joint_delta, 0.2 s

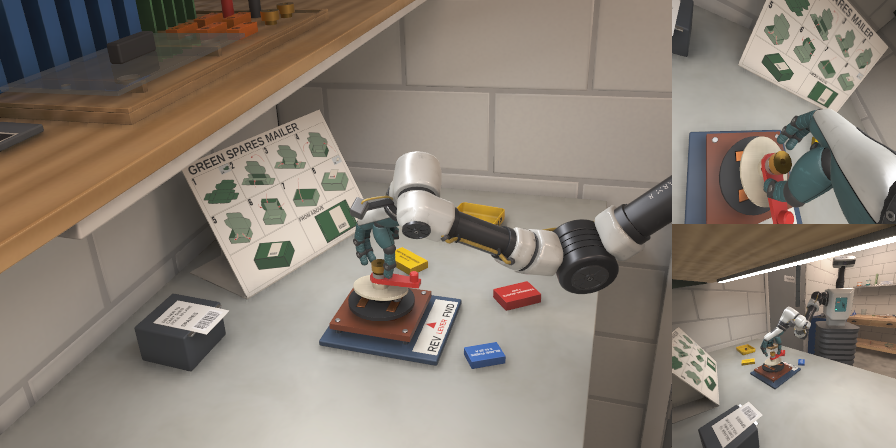R joints 35 23 85 -14 -102 56, 519 -477 991, 0 0 -100, 32 -95 0, 49, tips 17 14 124, 24 78 125, 6 78 125, -10 40 65, -21 39 59. Torso joints 377. Base. Camera 795 571 1620, -17 -88 -45, -97 23 -8

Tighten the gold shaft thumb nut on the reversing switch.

R500499499500500499498t499502500i500500500m500500500r500501500l500500500
